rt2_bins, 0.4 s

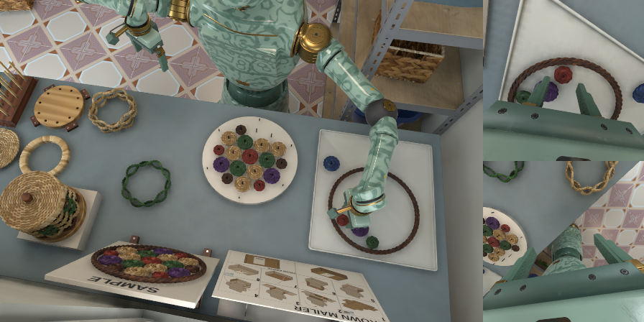R 397 -210 280, 1 0 -100, -33 -94 0, 110. L 582 527 50, 0 0 -100, -90 -44 0, 51. Base. Camera 965 332 1140, -37 -16 -92, -37 93 -1

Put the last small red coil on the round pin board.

0 128 128 128 128 128 128 0 129 129 122 128 128 131 137 128 128 128
